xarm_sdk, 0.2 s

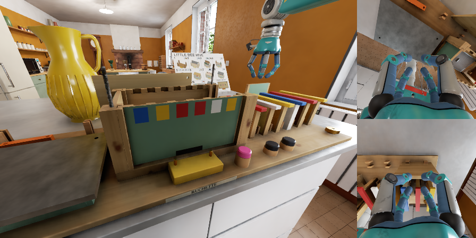R 586 -502 160, 0 0 -100, -68 -73 -1, 31, tips 0 -22 123, 22 0 123, 0 22 123, -22 0 123. L 409 167 259, 1 0 -100, 97 -22 1, 30, tips 0 22 123, 22 0 123, 0 -22 123, -22 0 123. Base. Head -17 24. Camera 165 -28 209, 87 -27 -41, -30 -96 0
right.set_servo_cartesian([586.2, -502.5, 160.3, -179.7, -0.1, -42.8])
right.set_gripper_position(207)
right.move_thumb(0.0, -21.9, 123.5)
right.move_index(22.2, 0.0, 123.5)
right.move_middle(0.0, 22.2, 122.8)
right.move_ring(-21.5, 0.0, 122.9)
left.set_servo_cartesian([408.9, 167.2, 259.4, 179.5, -0.4, 77.1])
left.set_gripper_position(202)
left.move_thumb(0.0, 21.9, 123.3)
left.move_index(21.6, 0.0, 123.1)
left.move_middle(0.0, -21.6, 123.1)
left.move_ring(-21.5, 0.0, 122.7)
base.move(0.0, 0.0, 0.0)
head.move(-17.2, 24.0)

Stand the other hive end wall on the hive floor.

right.set_servo_cartesian([586.3, -502.2, 153.7, -179.6, -0.2, -42.9])
right.set_gripper_position(206)
right.move_index(22.1, 0.0, 123.5)
right.move_middle(0.0, 22.1, 122.8)
right.move_ring(-21.4, 0.0, 123.0)
left.set_servo_cartesian([408.9, 167.7, 259.4, 179.5, -0.4, 77.1])
left.set_gripper_position(204)
left.move_thumb(0.0, 22.4, 123.2)
left.move_index(21.7, 0.0, 123.1)
left.move_middle(0.0, -21.7, 123.1)
left.move_ring(-21.6, 0.0, 122.7)
base.move(-0.1, 0.0, 0.0)
head.move(-17.1, 24.0)
